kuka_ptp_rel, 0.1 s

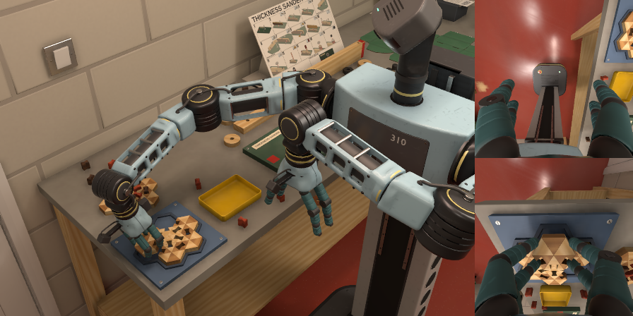R joints 85 45 -94 58 -86 95 -77, 532 -369 54, -24 1 -97, 0 -100 -1, 42, tips 19 -29 131, 19 29 131, -19 29 131, -19 -29 131. L joints 105 9 -80 100 -73 99 4, 345 -51 245, 0 0 -100, 0 -100 0, 112, tips 19 66 131, 19 -66 131, -19 -66 131, -19 66 131. Torso joints 685. Base. Camera 974 441 1001, -54 -58 -61, -71 70 -3

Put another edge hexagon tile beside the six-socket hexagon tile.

R: PTP_REL {A1 -0.11, A2 -1.55, A3 -0.07, A4 -2.68, A5 0.34, A6 1.04, A7 -1.12}
R: GRIP(27.0)
